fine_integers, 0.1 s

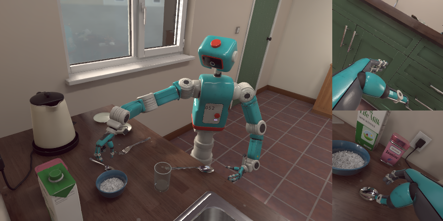R 448 -453 966, 34 19 -92, 56 -83 4, 26, tips 10 12 82, 15 49 83, 4 49 83, -6 26 43, -14 26 39. L 216 99 715, -7 -99 -10, -100 7 2, 63, tips 10 8 81, 14 -69 82, 3 -70 83, -8 -70 80, -19 -69 68. Camera 1059 -255 1497, -89 1 -46, -2 100 6
44752,-45334,96583,-28692,-8936,-6012,2643,978,1243,8225,1521,4873,8324,424,4878,8252,-631,2634,4339,-1441,2574,3942,21575,9931,71460,12398,-13049,10967,6340,994,757,8135,1394,-6941,8211,261,-6972,8271,-830,-7025,8021,-1857,-6864,6761

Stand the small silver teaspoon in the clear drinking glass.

44888,-45080,96028,-28692,-8940,-5998,2654,986,1241,8226,1519,4889,8326,428,4893,8256,-633,2635,4272,-1423,2571,3868,21575,9935,71459,12389,-13042,10977,6340,993,757,8135,1394,-6941,8211,261,-6972,8271,-831,-7025,8021,-1857,-6864,6761
